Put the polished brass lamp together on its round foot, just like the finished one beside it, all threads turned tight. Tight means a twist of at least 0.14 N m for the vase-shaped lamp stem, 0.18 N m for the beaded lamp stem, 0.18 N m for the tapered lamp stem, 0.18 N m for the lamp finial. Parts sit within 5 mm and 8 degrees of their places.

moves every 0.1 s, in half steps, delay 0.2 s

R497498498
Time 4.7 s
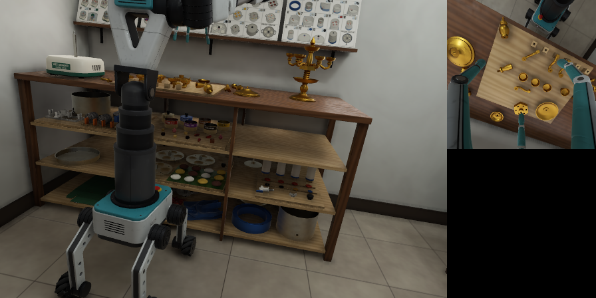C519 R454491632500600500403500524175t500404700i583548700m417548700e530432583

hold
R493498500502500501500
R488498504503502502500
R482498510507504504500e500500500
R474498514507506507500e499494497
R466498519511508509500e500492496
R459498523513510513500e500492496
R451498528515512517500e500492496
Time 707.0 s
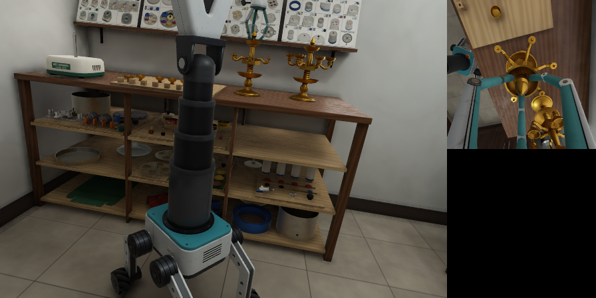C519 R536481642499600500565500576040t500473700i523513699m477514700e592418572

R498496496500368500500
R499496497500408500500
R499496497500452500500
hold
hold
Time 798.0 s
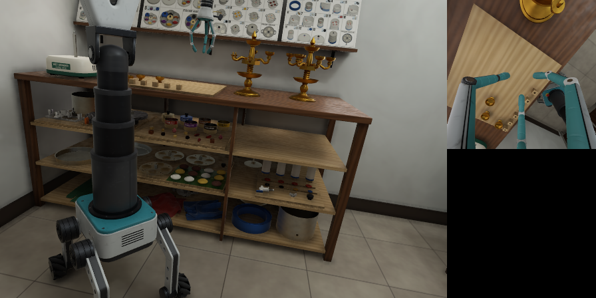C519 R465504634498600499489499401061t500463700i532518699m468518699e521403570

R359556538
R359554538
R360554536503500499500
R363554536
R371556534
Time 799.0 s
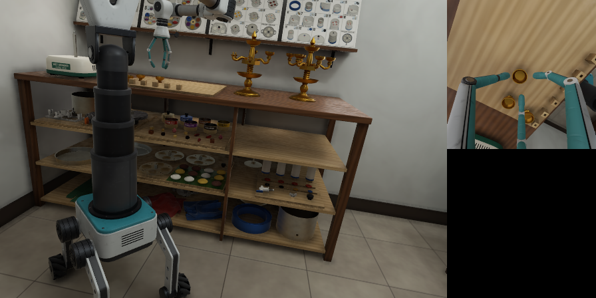C519 R412531650500600499489499401061t500463700i532518699m468518699e492453610

hold
R499498497
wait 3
R500496496
R502496494
hold
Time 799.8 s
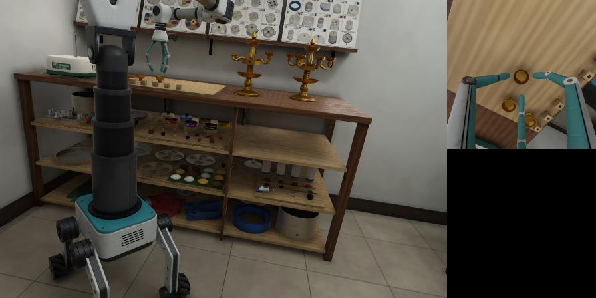C519 R412532650500600500489500401061t500463700i532518699m468518699e492454610

hold
hold
R503518499
R504538500
R504550500
R502546501
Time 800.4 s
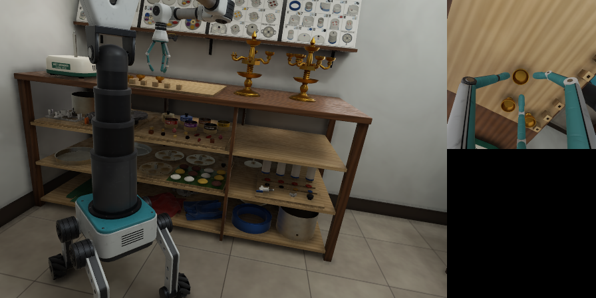C519 R413534650500600500489500401061t500463700i532518699m468518699e492455609

R498530499
R499518497
hold
hold
hold
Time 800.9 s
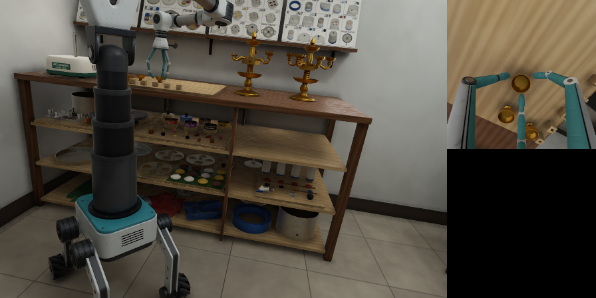C519 R413542651500600500489500401061t500463700i532518699m468518699e491457609

Rt500503500i498499500m502499500
Rt500505500i496498500m504498500
Rt500505500
Rt500506500i496498500m504498500
Rt500506500i496498500m504498500
Rt500506500i496497500m504498500
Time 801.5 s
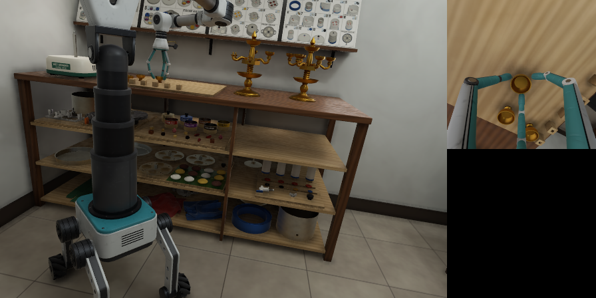C519 R413542651500600500489500401051t500469700i528516699m472516699e491457609

Rt500501500i496497500m503498500
Ri496498500m499500500
Rt500504499i498499499m502498499
Rt500509498i492496498m508495498
Rt500513497i487493496m514492497
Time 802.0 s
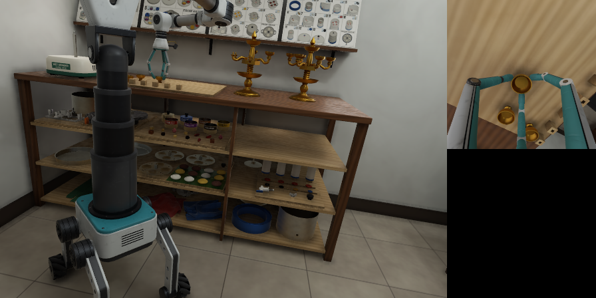C519 R413542651500600500489500401044t500473700i524514699m474515699e491457609

Rt500512497i486491496m515491496
Ri486491496m514492496
R499492497m514492496
R499486497
R499478497
R502468497
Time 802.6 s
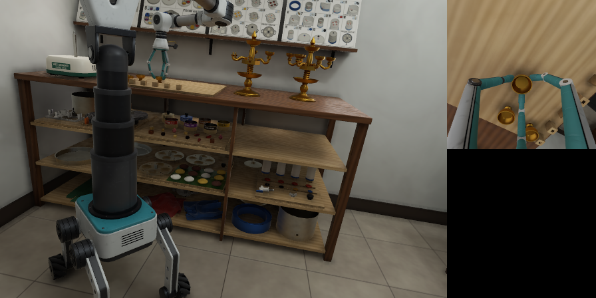C519 R413542651500600500489500401041t500475699i523514699m475515699e491457609

R511450498
R529432500501498498500
R564422503501494498500
R601420505498488499500
R629422509498484499500
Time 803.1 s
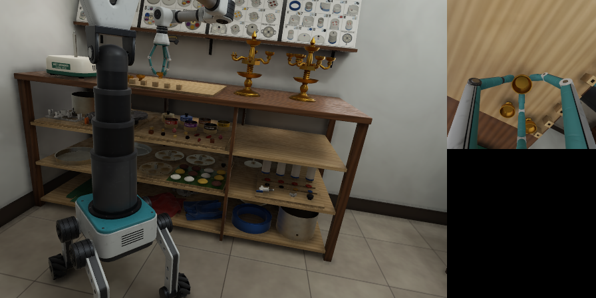C519 R416533651500600500489500401041t500475699i523514699m475515699e496450608

R638422510500480500500t500510497i485492495m515493496
R640422511500478500500e566374431
R638422510500476500500e558388425
R640424511500476500500i486493496e549406424
R640424511500474500500e540418426
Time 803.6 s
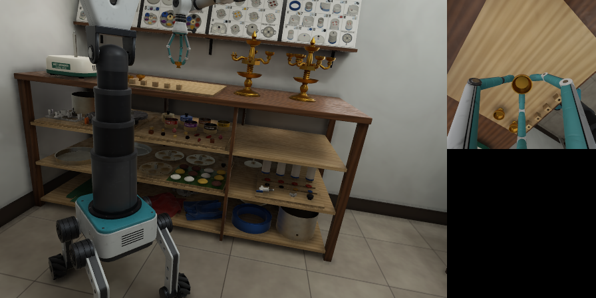C519 R447515653500600500505500400041t500475699i523514699m475515699e511423594

R640424511498474499500e533430431
R640424511498474499500e527444436
R641426510498476499500e523458441
R641426510500476500500e522472447
R641424510500478500500
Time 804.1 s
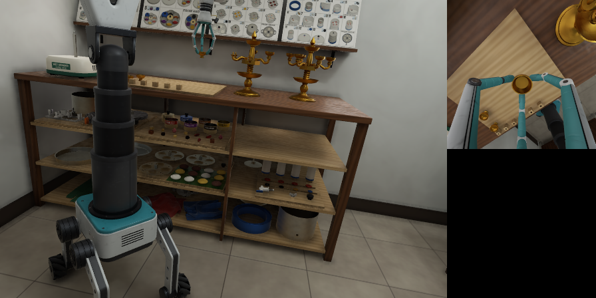C519 R475500656500600500522500403041t500475699i523514699m475516699e519407578

R638426510501478498500
R634434510501482498500
R621450508501486498500
R587486506
R547520501
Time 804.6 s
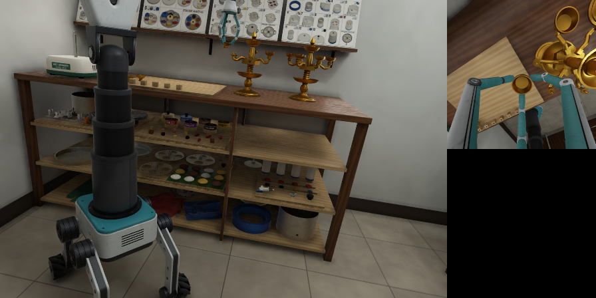C519 R506486658500600500537500407041t500475699i523514699m476516699e522403569

R514532500t500509498i485494496
R501522498
hold
hold
hold
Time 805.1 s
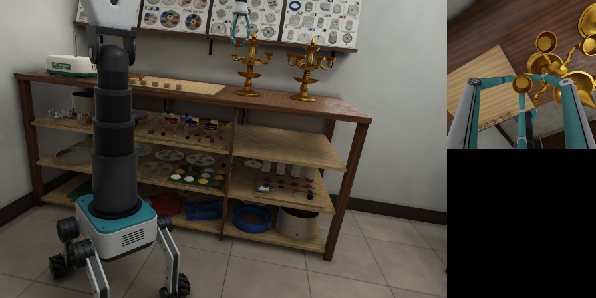C519 R515489659501600500539500408041t500475699i523514699m475516699e522404569

hold
hold
R497496498
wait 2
R496498500498498499500
R496502502496498500500
R495506504492500497500m515494496
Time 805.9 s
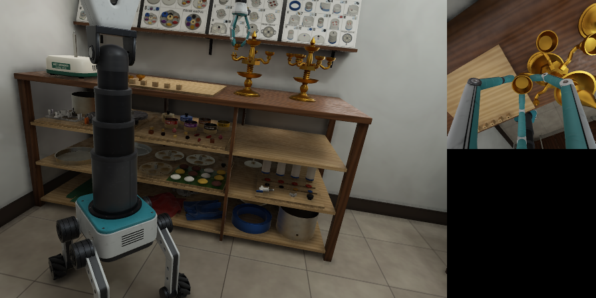C519 R514489659501600500540499408041t500475699i523514699m475516699e522404569

R497508505492500497500
R497510501
R498508499
R499508497
R498508496
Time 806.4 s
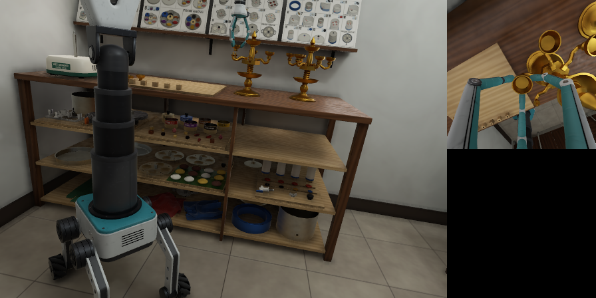C519 R514491660502600495540495409041t500475699i523515699m476516699e521406573

R498510496
R498510496
R499510497
R498506499
hold
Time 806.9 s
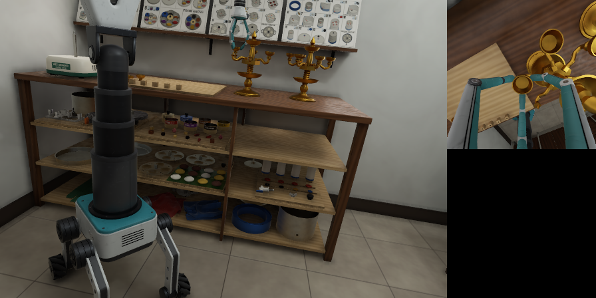C519 R514494659502600495540495409041t500476699i524515699m476516699e521407573

hold
Rt501507499m515492496
hold
hold
hold
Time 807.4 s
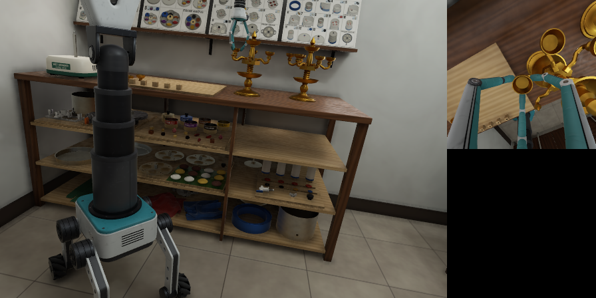C519 R514495659502600495540495409041t500475699i524515699m476516699e521407573

hold
hold
hold
hold
Rt501508498i484494496
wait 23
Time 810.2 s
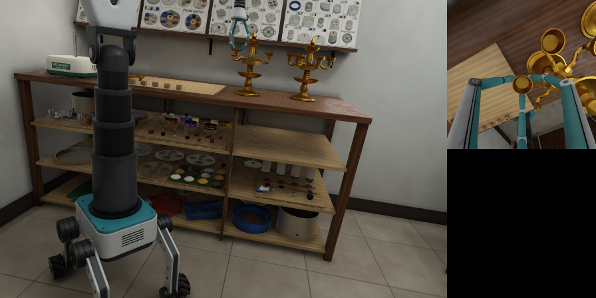C519 R514495659502600495540495409041t500476699i523515699m476516699e521407573

hold
hold
hold
hold
Rt501507498m516493495
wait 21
Ri484495496m516493496
hold
hold
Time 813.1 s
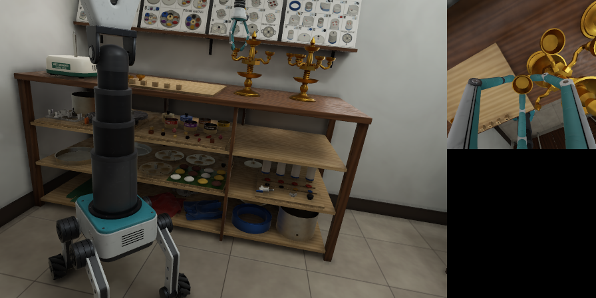C519 R514495660502600495540495409041t500476699i523515699m476516699e521407573

hold
hold
hold
hold
hold
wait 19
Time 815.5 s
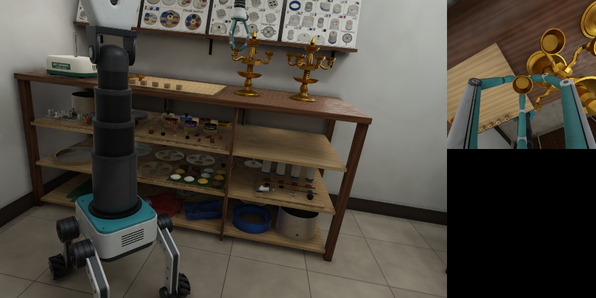C519 R514495660502600495540495409041t500476699i523515699m476516699e521407573

hold
R498498496t500504499i490496498m510496498
R498496496t500501500i498499500m502499500
Rt500499500i501500500m499500500
Rt500498500i501501500m499501500
Rt500498500i501501500m498501500
Rt500497500i502501500
Rt500491500i506503500m494503500
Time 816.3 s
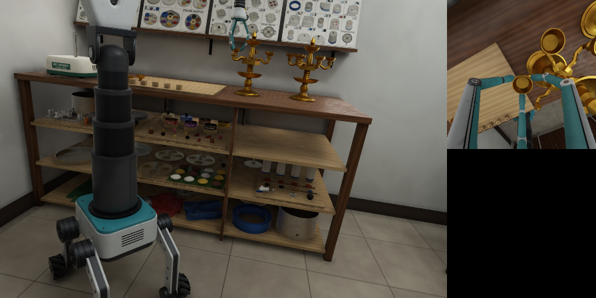C519 R514495659502600495540495409046t500474699i525516700m473518700e521407573

Rt500491500i507503500m494502500
Rt500493500i505501500m496501500
Rm499499500
R499496497
R499490497
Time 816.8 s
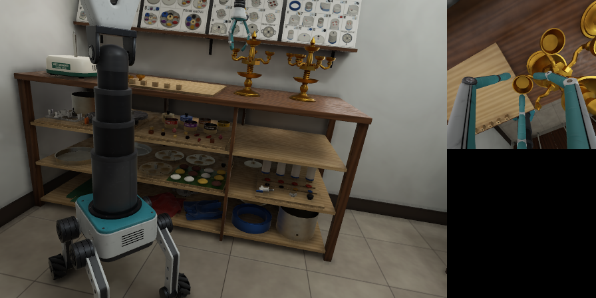C519 R514495659502600495540495409061t500464699i532519700m468519699e521407573

R498480499
R498468499
R485462497
R455458492e496502507
R417464489
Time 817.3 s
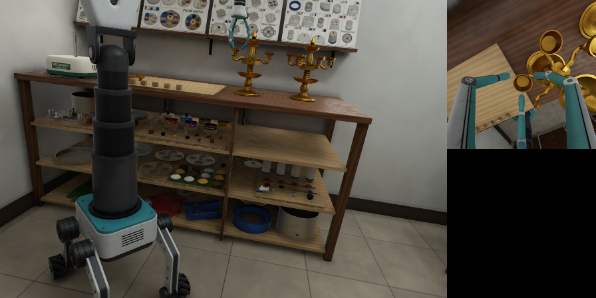C519 R514490660502600495540495408061t500464699i532518700m468519699e520405573

R378476486
R353488484502500501500
R340496483
R340498483
R341498481e475532558
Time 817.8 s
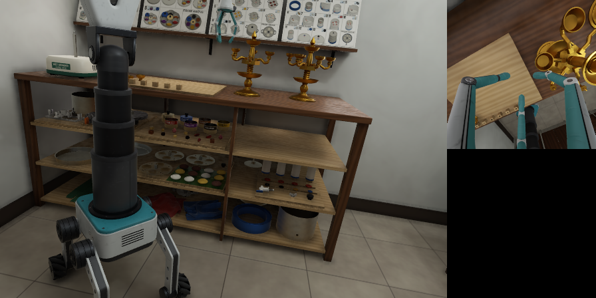C519 R485486658502600496540496408061t500464699i532518700m468519699e518404576

R341498481e472548565
R341498481501500503500e467564574
R345498482e461582579
R359498483502500501500e454606582
R372498484502500501500
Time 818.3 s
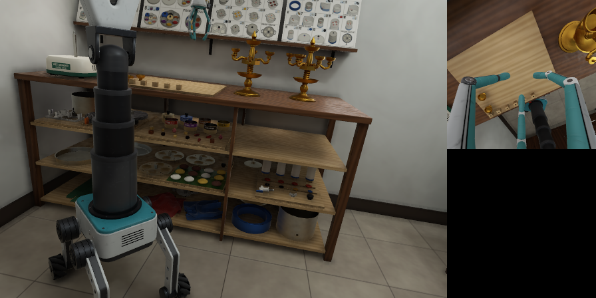C519 R450486655502600497540496409061t500464699i532518700m468519699e512415591

R381498485e420674587
R383498486
R375494487502500501500e392604571
R366494483e396550562
R359494483503500499500e401514555
